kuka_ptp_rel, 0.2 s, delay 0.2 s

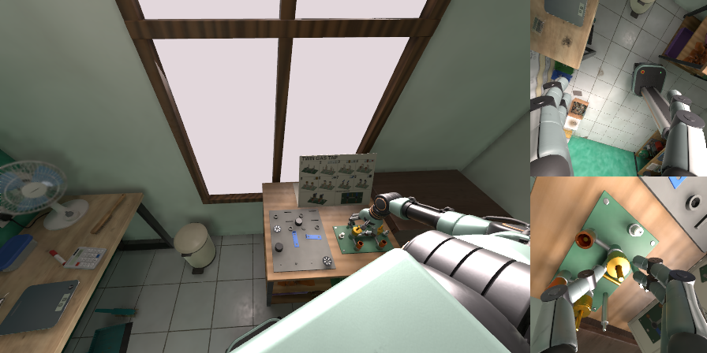R joints -31 66 80 76 -50 -32, 294 -601 98, 10 3 -99, 95 31 10, 38, tips 0 -28 145, 12 27 147, -12 27 146. L joints 25 82 114 -87 115 -63, 389 452 521, 1 -1 -100, 0 -100 1, 126, tips 0 75 145, 12 -74 147, -12 -74 147. Torso joints 899. Base. Head -26 46. Camera 125 -35 862, 63 -30 -72, -43 -90 0

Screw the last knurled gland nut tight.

R: PTP_REL {A1 3.92, A2 -2.11, A3 -3.04, A4 -0.72, A5 -4.61, A6 -24.48}
R: GRIP(38.3)
